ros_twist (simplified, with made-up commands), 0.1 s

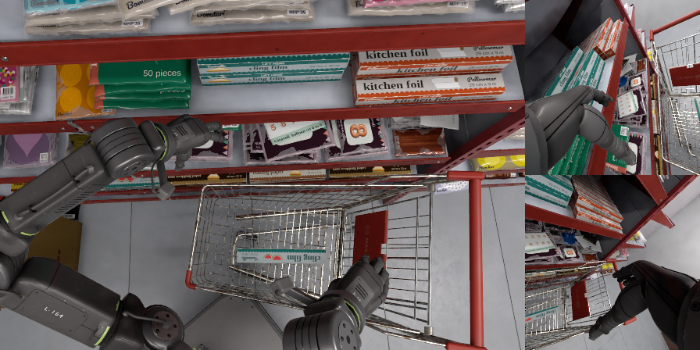R 405 78 1313, 0 0 -100, 100 0 0, 81, tips 13 -10 103, 18 89 104, 3 90 105, -11 90 102, -24 88 86. L 357 423 1252, 0 0 -100, -100 0 0, 81, tips 13 11 103, 20 -89 104, 5 -90 105, -8 -34 56, -18 -33 50. Camera 303 165 1986, 16 19 -97, 78 -63 0

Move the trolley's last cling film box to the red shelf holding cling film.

right_twist: {linear: {x: -0.003, y: 0.002, z: -0.028}, angular: {x: 0.00, y: 0.00, z: 0.00}}
right_gripper: {position: 0.081}
right_thumb: {thumb_x: 0.000, thumb_y: 0.000, thumb_z: 0.000}
right_index: {index_x: 0.000, index_y: 0.000, index_z: 0.000}
right_middle: {middle_x: 0.000, middle_y: 0.000, middle_z: 0.000}
right_ring: {ring_x: 0.000, ring_y: 0.000, ring_z: 0.000}
right_little: {little_x: 0.000, little_y: 0.000, little_z: 0.000}
left_twist: {linear: {x: -0.001, y: -0.002, z: -0.030}, angular: {x: 0.00, y: 0.00, z: 0.00}}
left_gripper: {position: 0.081}
left_thumb: {thumb_x: 0.000, thumb_y: 0.000, thumb_z: 0.000}
left_index: {index_x: 0.000, index_y: 0.000, index_z: 0.000}
left_middle: {middle_x: 0.000, middle_y: 0.000, middle_z: 0.000}
left_ring: {ring_x: 0.000, ring_y: 0.000, ring_z: 0.000}
left_little: {little_x: 0.000, little_y: 0.000, little_z: 0.000}
